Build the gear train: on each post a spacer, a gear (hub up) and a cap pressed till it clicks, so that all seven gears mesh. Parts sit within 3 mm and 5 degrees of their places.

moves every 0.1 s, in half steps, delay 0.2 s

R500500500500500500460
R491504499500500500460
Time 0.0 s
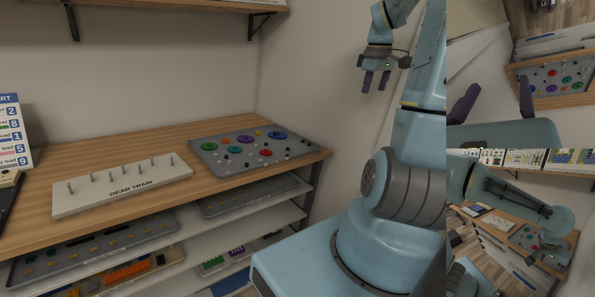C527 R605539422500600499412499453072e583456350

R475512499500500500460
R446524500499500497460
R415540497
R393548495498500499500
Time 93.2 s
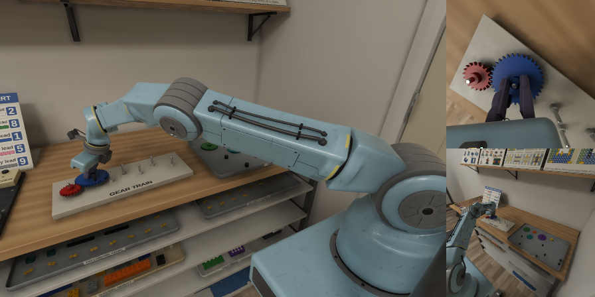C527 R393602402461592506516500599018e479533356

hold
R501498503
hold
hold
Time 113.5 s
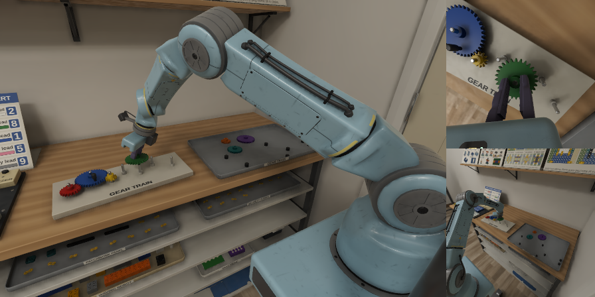C527 R426593418462592511527500596018e492504360

R451504484
R459504487500502500500
R475504492
R490506496
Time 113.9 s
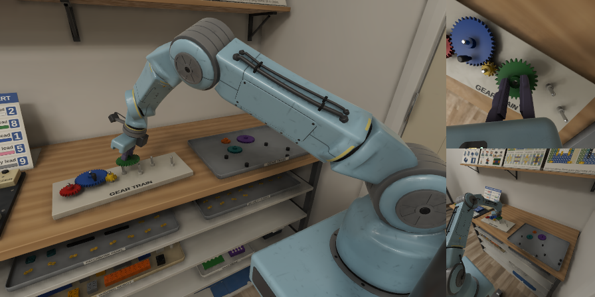C527 R417594415463592511527500596018e487511357

R497510498
R498512499
R500512500
hold
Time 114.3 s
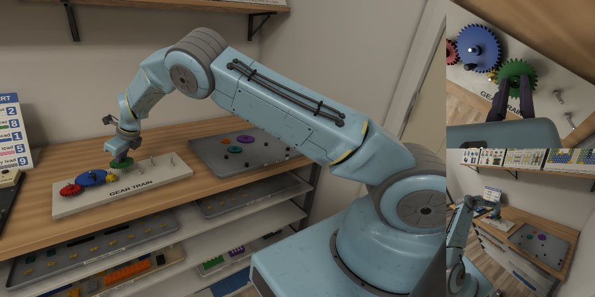C527 R414596414463592511528500596018e486513357

hold
hold
R499512502
R499524502500502500500
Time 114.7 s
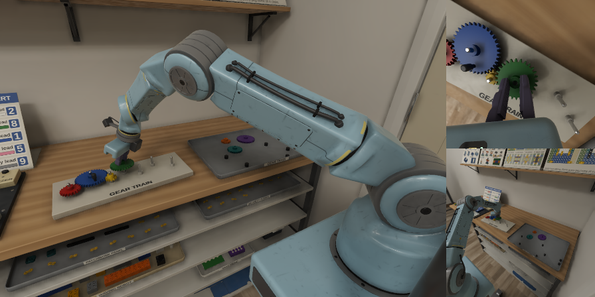C527 R414597414463592511528500596018e486513357

R499528502
R499522502
R499514502
hold
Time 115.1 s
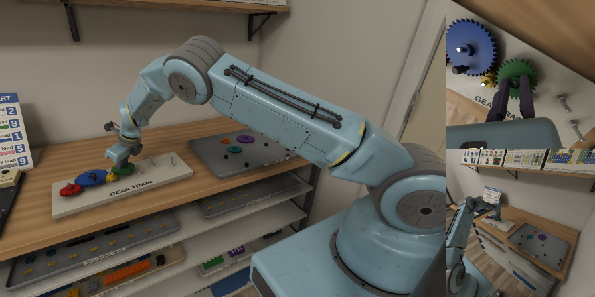C527 R415602414463592511529500596018e485516358

hold
R501500503500500500510
R500500504
hold
hold
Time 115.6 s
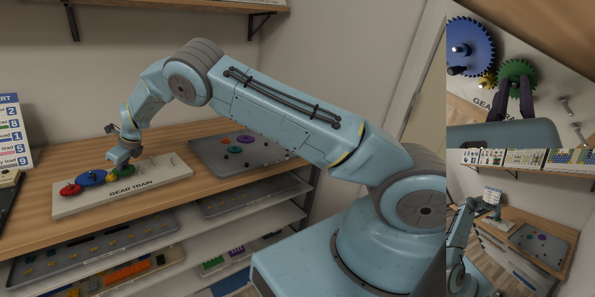C527 R415603414463592511529500596020e485516359

R500500500
hold
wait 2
R502484501
R505468503
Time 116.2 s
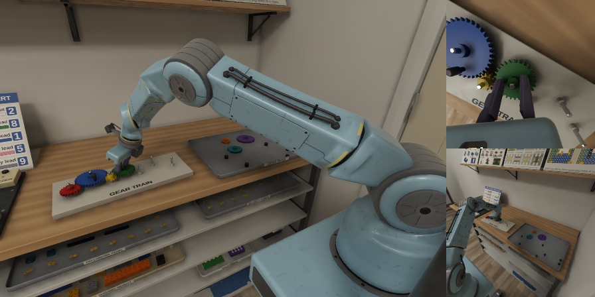C527 R415603415463592511529500596028e485516359

R521454515500504500500
R541452532500508500500
R566466552500512500500
R585486568500516500500
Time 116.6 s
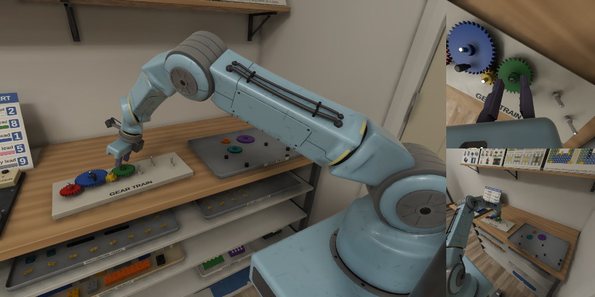C527 R418595417463592512530500595028e488510359

R594498576500518500500
R594500576500518500500
R595500575500516500500
R598500577500516500500
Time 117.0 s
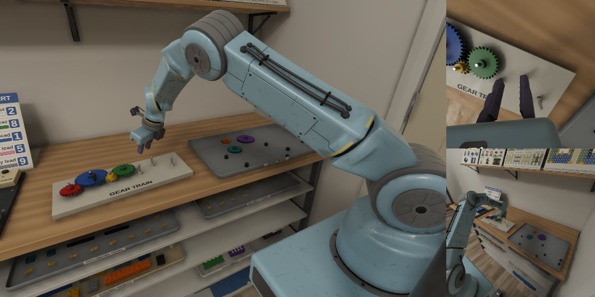C527 R436592432465592516542500591028e496503367

R598500577500518500500
R598500577501518498500
R595500575500518500500
R598500577500518500500e546496552
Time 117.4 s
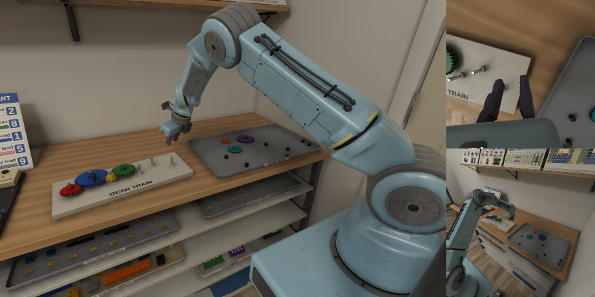C527 R460592450467592521554500584028e504500377

R599498580500518500500
R597498576500518500500
R595500575500516500500
R598502577500518500500
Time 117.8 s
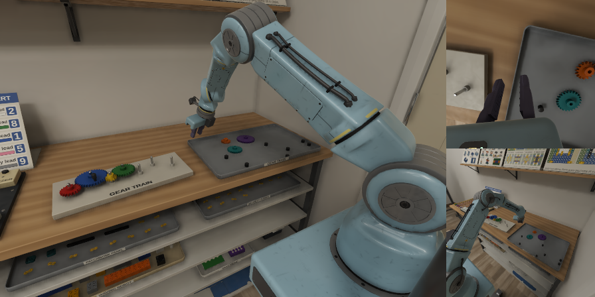C527 R478592465470592525564500577028e514500387

R592504573500516500500
R582512565501514498500
R561530547501512498500
R538544530500508500500
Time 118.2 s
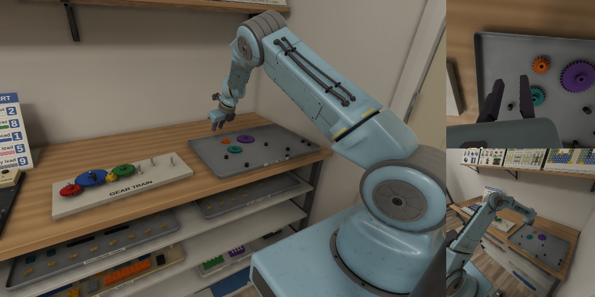C527 R500593482474592529574500568028e522504397

R517540515
R509528505
R500514500
hold
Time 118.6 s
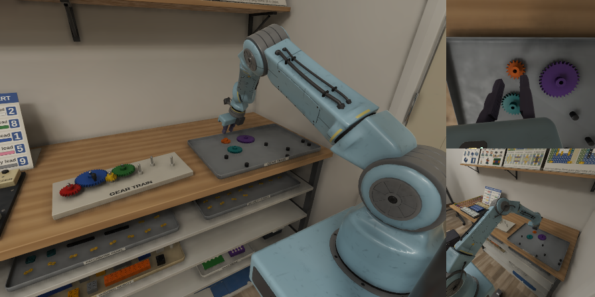C527 R506601487475592529576500565028e525510402

hold
hold
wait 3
R496508502
R492516505
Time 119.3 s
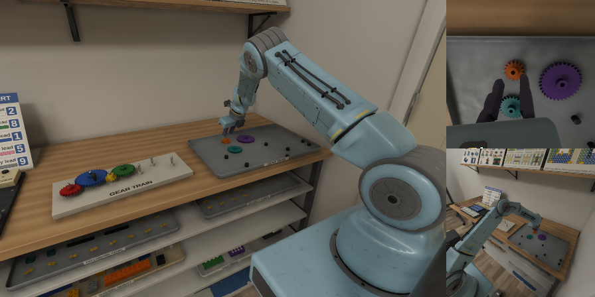C527 R506602486475592530576500565028e524510402

R490526505
R490530505
R491526504
R494518501
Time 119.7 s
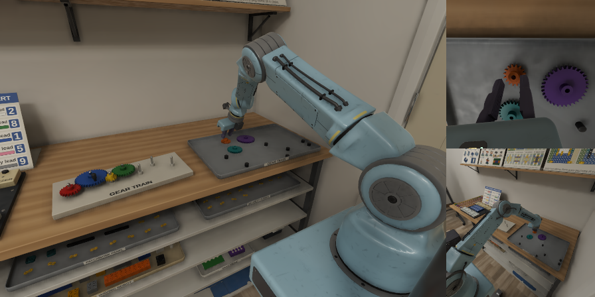C527 R504607487475592529576500565028e523515404

R498508499
hold
hold
R500500500500500500472
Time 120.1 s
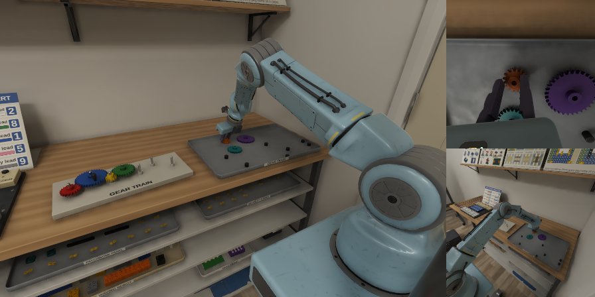C527 R503609488475592530576500565028e523517405

hold
hold
hold
hold
hold
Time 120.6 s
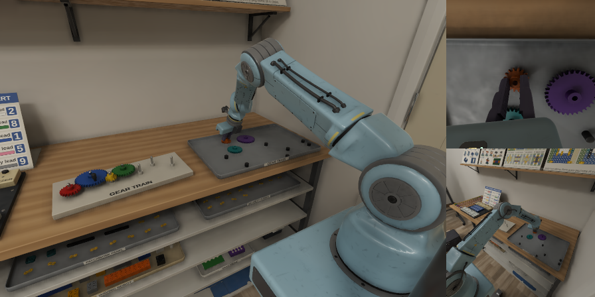C527 R503609488475592530576500565018e523517405

hold
hold
R500484500
R499464497
R496436495
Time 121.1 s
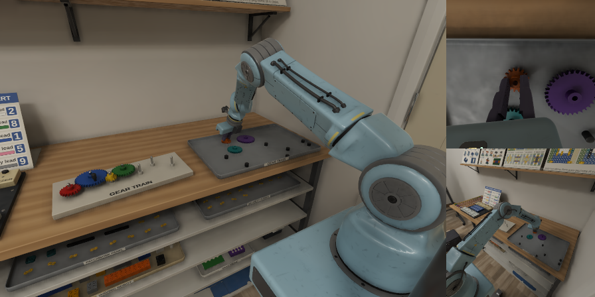C527 R503608488475592530576500565017e523516404

R490418489500498500500
R474426470500492500500
R454448448500484500500
R433474429500478500500
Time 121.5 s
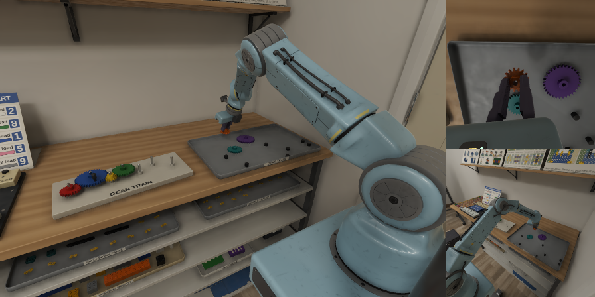C527 R499592483473592529573500568017e522506398

R421490414500474500500
R416500408498472499500
R416502408498472499500
R416500408500472500500
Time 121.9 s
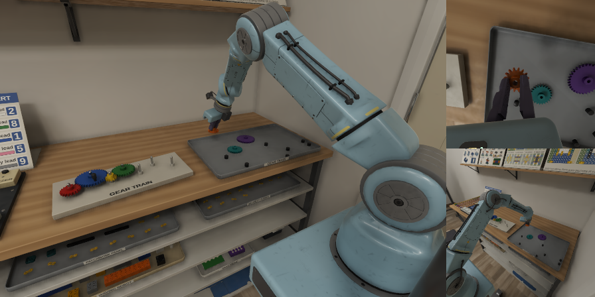C527 R484589467469592524560500580017e517498388

R413500404500472500500
R416500408500472500500
R414502407500472500500
R417500409500472500500
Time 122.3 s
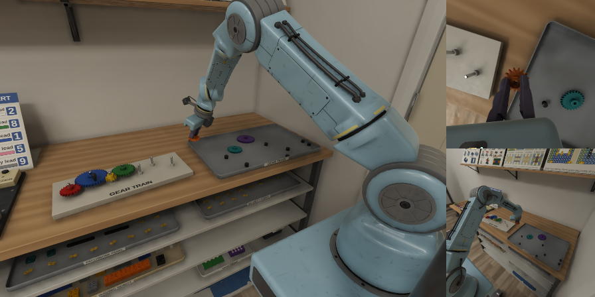C527 R466590446465592517542500591017e511493378

R417500407498472499500
R419500410500474500500
R421502411500474500500
R431506425500476500500
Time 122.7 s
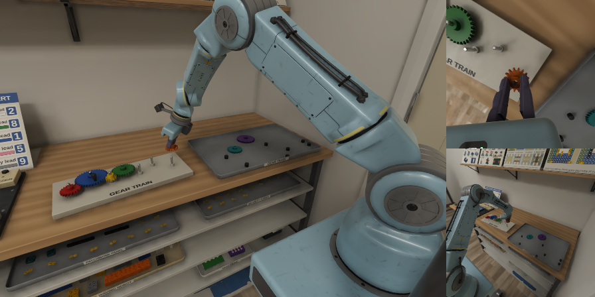C527 R448590427462592509523500597017e505493369

R449510445500482500500
R470514465499490502500
R484518481499496502500
R494512494500498500500
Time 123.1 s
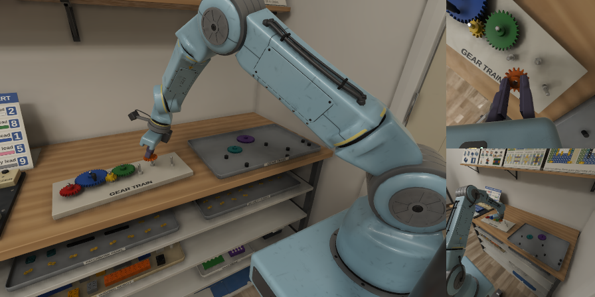C527 R436592414461592504509500600017e500495364

hold
hold
hold
hold
